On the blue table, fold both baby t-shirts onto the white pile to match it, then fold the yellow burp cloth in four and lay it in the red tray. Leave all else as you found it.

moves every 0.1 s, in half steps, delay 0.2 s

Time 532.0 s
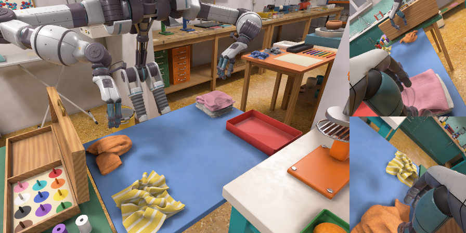C530 R434607432485598490545498411043t521526653i530591655m506590654e322523492 L564599529488599493572513568044t521474653i530410655m506409655e615548658

R478514482497514500500
R488508489
hold
R500500500499500502500
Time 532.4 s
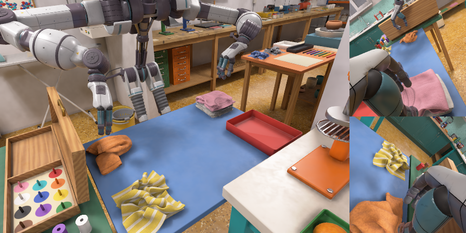C530 R428611427483598489533496406043t521526653i530591655m506590654e322523492 L564599529488599493572513568044t521474653i530410655m506409655e615548658

hold
hold
R496512499503498500500i500499500
R492526497504496501500t501501500i500498500m500499500
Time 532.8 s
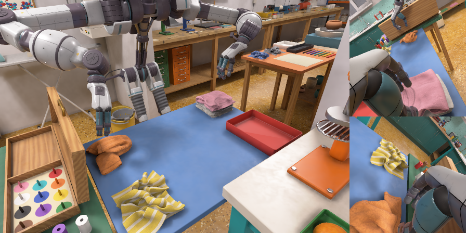C530 R428611427482598489533495406043t521526653i530591655m506590654e322523492 L564599530488599493572513568044t521474653i530410655m506409655e615548658

R489540495504492501500
R487546494507490500500t500502500i500498500
R486550492507492500500t500503500i500498500
R486546492507492500500t500507499i500496499m500498500
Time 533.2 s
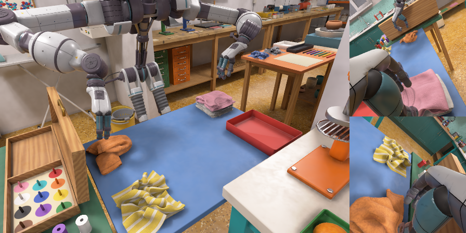C530 R426616426482598491536498407042t521527653i530589655m506589654e322524492 L564599530488599493572513568044t521474653i530410655m506409655e615548658

R487540494506492499500t500501500i500499500m500501500
R492530494504494501500m500499500
R496518499m500499500
hold
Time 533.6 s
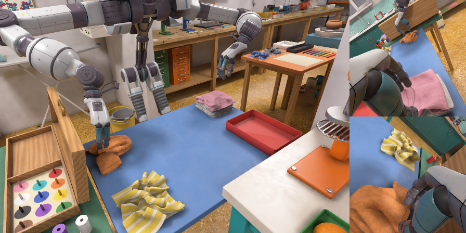C530 R423626425482598495541503409035t521531653i530586654m506588654e322525492 L564599529488599493572513568044t521474653i530410655m506409655e615548658

R500500500
hold
hold
R501504498
R501510498
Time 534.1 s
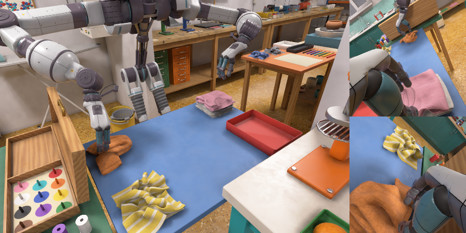C530 R423628425481598496542504410037t521529653i530587655m506587654e323525491 L564599530488599493572513568044t521474653i530410655m506409655e615548658

R500512500
R500512500
R500510500
R500512500
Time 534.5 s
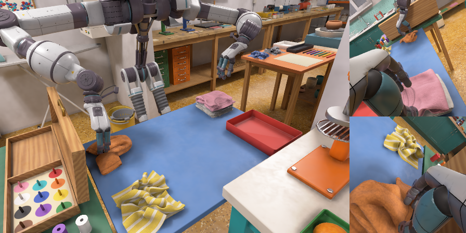C530 R423630425481598496542504409037t521529653i530587655m506587654e323525490 L564599529488599493572513568044t521474653i530410655m506409655e615548658

R500512500
R500512500
R500510500
R498512499
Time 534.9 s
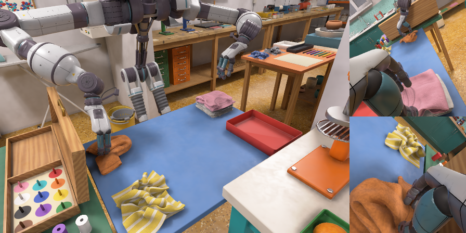C530 R423633425481598496542504410037t521529653i530587655m506587654e324525489 L564599529488599493572513568044t521474653i530410655m506409655e615548658

R498512499
R500512500
R500512500501500498500
R500512500
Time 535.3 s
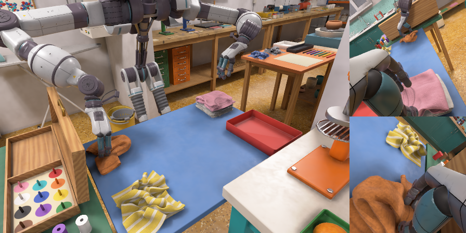C530 R423635425482598496542504410037t521529653i530587655m506587654e325525489 L564599529488599493572513568044t521474653i530410655m506409655e615548658

R500512500
R500498500
hold
Rt500499500i499501500
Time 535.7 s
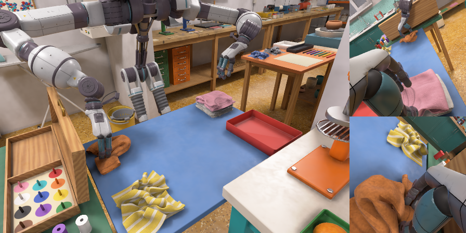C530 R423637425482598496543504410037t521529653i530586655m506587654e326526488 L564599530488599493572513568044t521474653i530410655m506409655e615548658

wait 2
Ri500501500
hold
Ri501501500
hold
R500502500
hold
R500504500
hold
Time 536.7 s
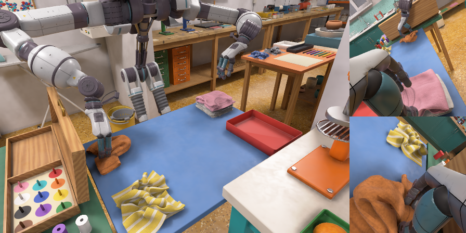C530 R423636425482598496542504410038t521529653i530587654m506587654e325526488 L564599529488599493572513568044t521474653i530410655m506409655e615548658

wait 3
Rt500502500i500498500m500498500
R500502497t501508499i500496500
R501502496t502520495i500489497m500494498
R502502494t503531491i500481495m500490497
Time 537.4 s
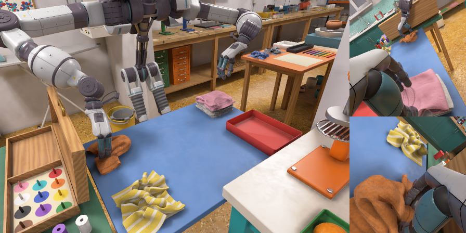C530 R423636425482598496542504410036t521530653i530586654m506586654e325526488 L564599530488599493572513568044t521474653i530410655m506409655e615548658

R503502495t503531489i500480494m500489497
R503502495i499485496m500491498
R502502497t502518493i499485495m500492498
R501502496t502516494i499486496
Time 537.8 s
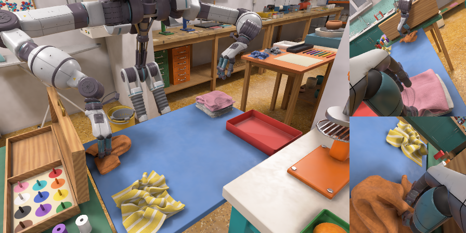C530 R423637424482598497542504410005t523551648i530574652m506578652e326526488 L564599529488599493572513568044t521474653i530410655m506409655e615548658

R502502494t502519493i500484495m501493499
R502504494t502517494i500485496
R502504494t502520492i500483494m501493498
R502502494t502518493i500484495m500493498
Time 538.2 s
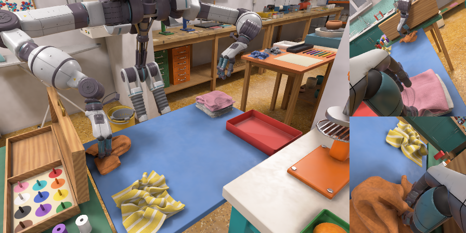C530 R424637423482598497543504410002t523551649i529574653m506574652e327526487 L564598530488599493572513568044t521474653i530410655m506409655e615548658

R502502494t502522491i500482493m500492497
R502504494m500492497
R502504494t502525489i499480492m500491496
R502502494t503526489
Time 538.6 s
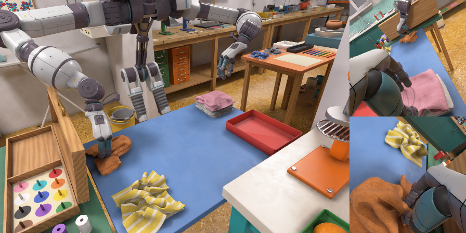C530 R424637422482598497542504410002t523550650i530573654m506572653e327526486 L564599530488599493572513568044t521474653i530410655m506409655e615548658

hold
R503504495i499479492m501491497
Rt503527488
Ri499478491m501490496
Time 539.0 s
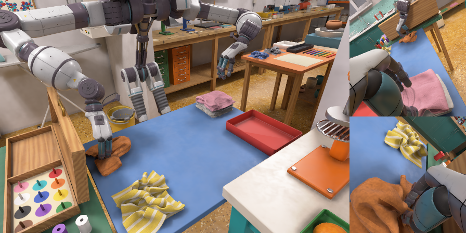C530 R425637421482598497542504410001t523551651i530573654m506572653e328526486 L564599530488599493572513568044t521474653i530410655m506409655e615548658

R498502499i500478491
hold
Rt503528487
Rm500490496
hold
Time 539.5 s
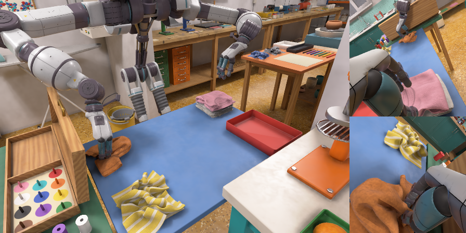C530 R425637420482598496542504410001t523550651i530573654m506571653e328526485 L564599530488599493572513568044t521474653i530410655m506409655e615548658

hold
Ri499477490
R500498500t503529487
R502492501i498477491
R505488503
R507482505m501490495
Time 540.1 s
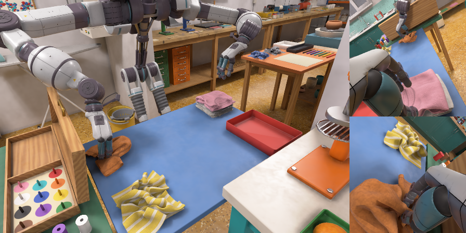C530 R425636420482598496542504410000t524550651i533572654m505570654e328526485 L564599529488599493572513568044t521474653i530410655m506409655e615548658

R507476505t503530486i498476490m501490495
R508472503
R509470504
R510470507
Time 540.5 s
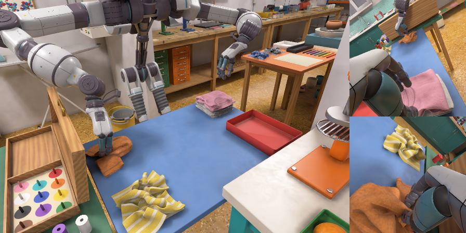C530 R426632421482598496542504410000t522550651i529572655m506570653e327525486 L564599529488599493572513568044t521474653i530410655m506409655e615548658

R511470508
R514468508498500499500
R519466508497500498500
R519464511498500496500
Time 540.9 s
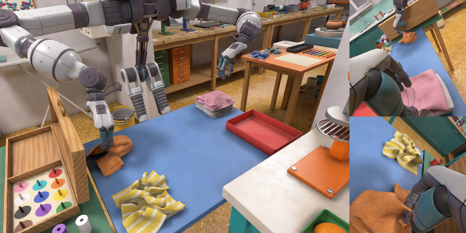C530 R428625422482598496542504410000t522550651i528572655m506569653e326525487 L564599529488599493572513568044t521474653i530410655m506409655e615548658

R521464512498502496500
R522464513498502496500
R524466515498500496500
R524468515498500496500
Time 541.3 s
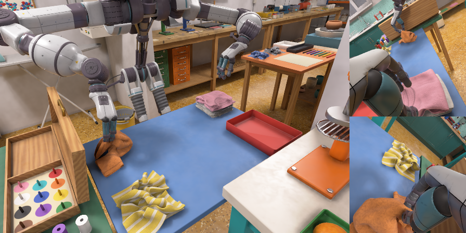C530 R433618425485599494542501409000t522550651i528572655m506569653e325524488 L564599529488599493572513568044t521474653i530410655m506409655e615548658

R527470514498502496500
R528472515
R528474515500502497500
R528474515
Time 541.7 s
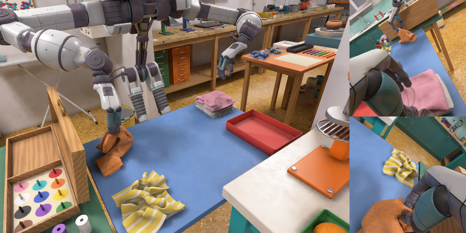C530 R438611428488599493541498409000t522550651i528572655m506569653e326523488 L564599530488599493572513568044t521474653i530410655m506409655e615548658

R528476515501502498500
R528478515501502498500e514488483
R528480515502502497500
R528480515
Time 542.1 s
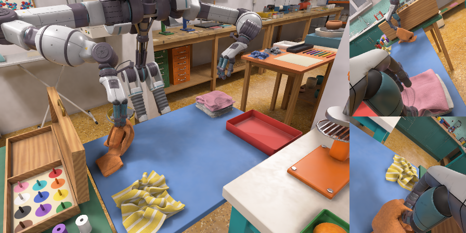C530 R445606431490599493540498408000t522550651i528572655m506569653e328523485 L564599529488599493572513568044t521474653i530410655m506409655e615548658

R528484515501502498500
R527486514
R524488515501500498500
R521488512501500498500
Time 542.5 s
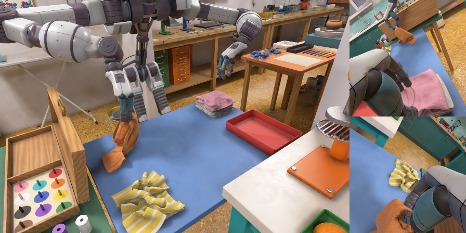C530 R451602434491599494538498408000t522550651i528572655m506569653e332521481 L564599529488599493572513568044t521474653i530410655m506409655e615548658

R519490511501502498500
R517492510
R514496508
hold
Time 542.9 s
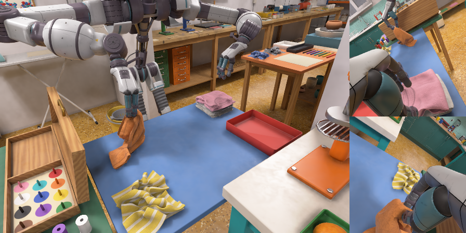C530 R455599437492600495538498407000t522550651i528572655m506569653e335520479 L564599529488599493572513568044t521474653i530410655m506409655e615548658

hold
hold
hold
hold
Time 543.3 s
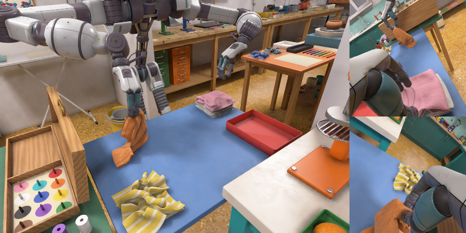C530 R457599438492600495538498407000t522550651i528572655m506569653e337520477 L564599529488599493572513568044t521474653i530410655m506409655e615548658

hold
hold
hold
hold
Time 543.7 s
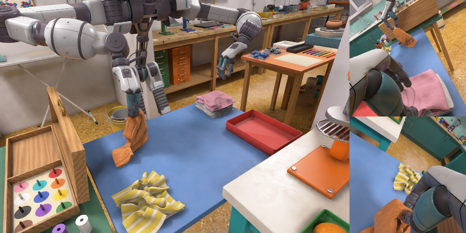C530 R457599438492600495538498407000t522550651i528572655m506569653e337520477 L564599529488599493572513568044t521474653i530410655m506409655e615548658

hold
hold
hold
hold
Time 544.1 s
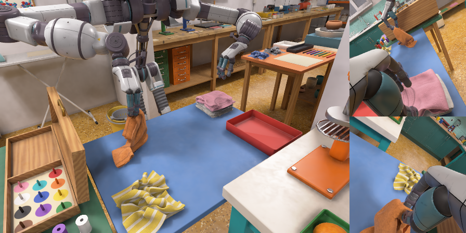C530 R457599438492600495538498407000t522550651i528572655m506569653e337520477 L564599529488599493572513568044t521474653i530410655m506409655e615548658

hold
R508498503501498498500
R515496506
R520494509501498498500
R523494509500496500500e518488485
R526494511500496500500
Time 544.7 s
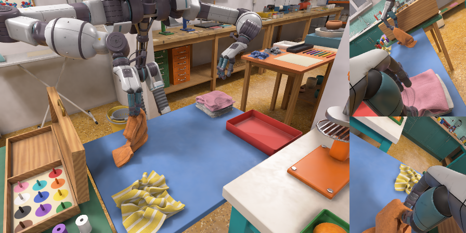C530 R458599438493600495538498408000t522550651i528572655m506569653e337520477 L564599529488599493572513568044t521474653i530410655m506409655e615548658

R528492512501496498500
R532494513503496500500
R532496513503494500500
R534496514501494498500
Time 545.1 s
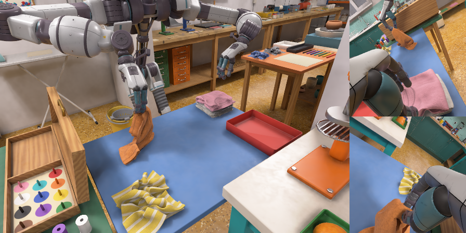C530 R464597441494600495541498409000t522550651i528572655m506569653e341518474 L564599529488599493572513568044t521474653i530410655m506409655e615548658

R537496517502494497500
R539496518502494497500
R540498516501494498500
R540498516501492498500
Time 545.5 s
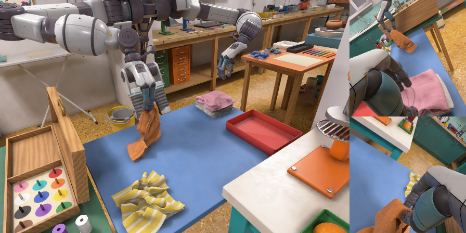C530 R471596444495600497545499411000t522550651i528572655m506569653e347517470 L564599529488599493572513568044t521474653i530410655m506409655e615548658

R540500516501492498500e535492481
R540500516502490497500e533490484
R542502517502488497500
R539506518501488498500m501490496
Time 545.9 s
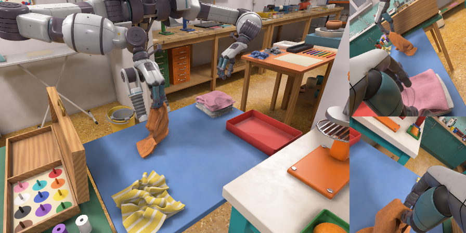C530 R480596447496600497549500413000t522550651i528572655m506569653e354516465 L564599529488599493572513568044t521474653i530410655m506409655e615548658

R539508518501488498500
R538506515502488497500
R537508514502490497500
R534510514501490498500e529498486
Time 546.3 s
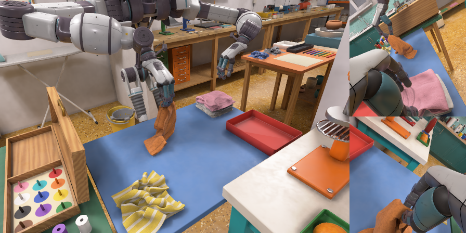C530 R488597451497600498557500418000t522551651i528572655m506569654e361516462 L564599529488599493572513568044t521474653i530410655m506409655e614547658

R533510516501490498500e526498487
R531510515501490498500e525502488
R531510512502492497500e524504490
R527510510502492497500
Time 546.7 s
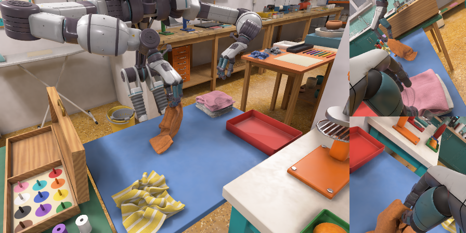C530 R496599455499600499563500422000t522550651i528572655m506568654e367516459 L564599529488599493572513568044t521474653i530410655m506409655e614548658

R523508509501492498500
R519508508501494498500
R516506509500496497500
R509504504
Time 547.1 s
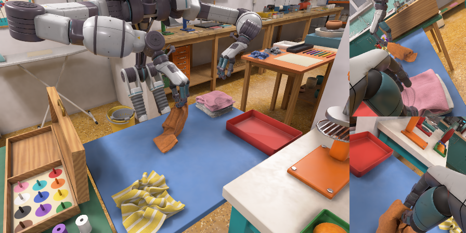C530 R502601457500600500568500426000t522551651i528572655m506568654e372517457 L564598529488599493572513568044t521474653i530410655m506409655e615548658

R503502502500498500500
hold
hold
hold
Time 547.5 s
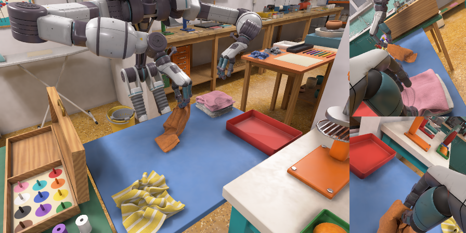C530 R504602458501600500569500428000t522551651i528572655m506568654e374518456 L564599529488599493572513568044t521474653i530410655m506409655e615548658

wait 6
R494500498
R487502498
R480504498
R477506498500498500500
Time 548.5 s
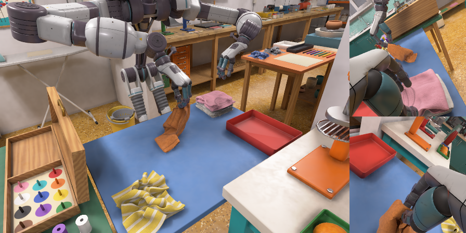C530 R503602458500600500569500428000t522551651i528572655m506568654e373518456 L564599529488599493572513568044t521474653i530410655m506409655e615548658

R473508496
R472508495500498500500e472498512
R471510496
R470510498500498500500
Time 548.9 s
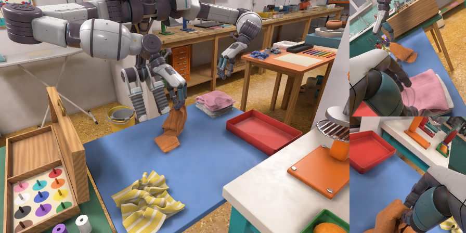C530 R498604457500600500570500429000t522551651i528572655m506568654e368519458 L564599529488599493572514568044t521474653i530410655m506409655e615548658

R466512496
R466512496499498502500
R465516497
R465518497500498500500
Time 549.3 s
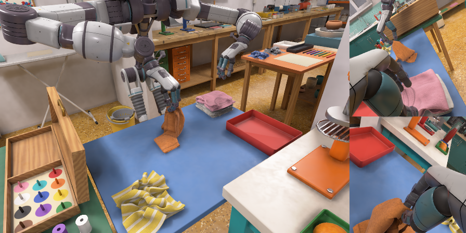C530 R491606456500600500571500430000t522551651i528572655m506568654e361519461 L564599529488599493572514568044t521474653i530410655m506409655e615548658

R465520497500496500500
R465520497
R465522497500498500500e469506520
R467524499e470502518
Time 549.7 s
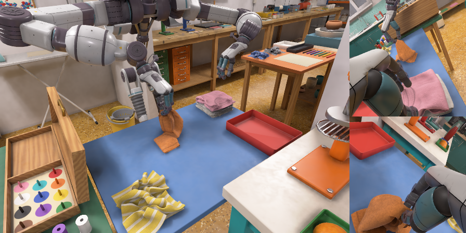C530 R484610456500600500573500431000t522551651i528572655m506568654e354521465 L564599529488599493572514568044t521474653i530410655m506409655e615548658

R468526500501498498500
R470526498
R470526498500498500500
R472526498
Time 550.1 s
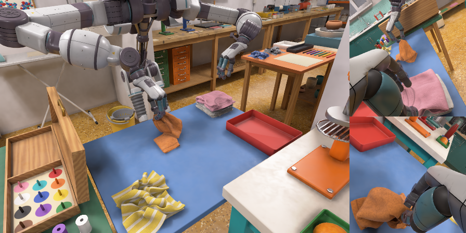C530 R477615456500600500573500432000t522551651i528572655m506568654e347523469 L564599530488599493572514568044t521474653i530410655m506409655e615548658

R475524497500498500500
R477524498
R480524498
R480522498
